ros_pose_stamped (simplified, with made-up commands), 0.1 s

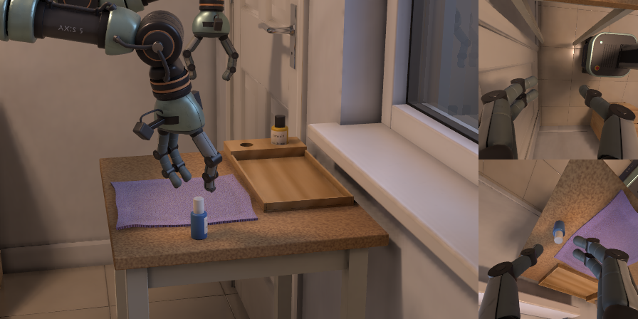R 440 -581 103, 21 10 -97, -59 81 -5, 46, tips 0 -32 146, 12 31 147, -12 31 147. L 583 99 134, -6 -14 -99, -100 0 6, 64, tips 0 41 146, 12 -40 147, -12 -40 147. Base. Camera 265 -1769 510, 19 93 -30, 98 -20 0
right_pose: {position: {x: 0.4398, y: -0.5809, z: 0.1031}, orientation: {x: -0.311, y: 0.943, z: 0.014, w: 0.117}}
right_gripper: {position: 0.0459}
right_thumb: {thumb_x: 0.0000, thumb_y: -0.0321, thumb_z: 0.1458}
right_index: {index_x: 0.0115, index_y: 0.0310, index_z: 0.1467}
right_middle: {middle_x: -0.0115, middle_y: 0.0308, middle_z: 0.1471}
left_pose: {position: {x: 0.5830, y: 0.0988, z: 0.1339}, orientation: {x: 0.706, y: -0.704, z: 0.029, w: 0.073}}
left_gripper: {position: 0.0640}
left_thumb: {thumb_x: 0.0000, thumb_y: 0.0415, thumb_z: 0.1456}
left_index: {index_x: 0.0115, index_y: -0.0396, index_z: 0.1466}
left_middle: {middle_x: -0.0115, middle_y: -0.0396, middle_z: 0.1466}
base: {forward: 0.0000, left: 0.0000, turn_left: 0.000}

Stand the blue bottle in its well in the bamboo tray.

right_pose: {position: {x: 0.4388, y: -0.5826, z: 0.1017}, orientation: {x: -0.294, y: 0.944, z: 0.043, w: 0.142}}
right_gripper: {position: 0.0462}
right_thumb: {thumb_x: 0.0000, thumb_y: -0.0322, thumb_z: 0.1458}
right_index: {index_x: 0.0115, index_y: 0.0310, index_z: 0.1464}
right_middle: {middle_x: -0.0115, middle_y: 0.0309, middle_z: 0.1470}
left_pose: {position: {x: 0.5833, y: 0.0988, z: 0.1338}, orientation: {x: 0.706, y: -0.704, z: 0.029, w: 0.073}}
left_gripper: {position: 0.0645}
left_thumb: {thumb_x: 0.0000, thumb_y: 0.0416, thumb_z: 0.1456}
left_index: {index_x: 0.0115, index_y: -0.0404, index_z: 0.1464}
left_middle: {middle_x: -0.0115, middle_y: -0.0404, middle_z: 0.1464}
base: {forward: -0.0001, left: -0.0002, turn_left: 0.000}
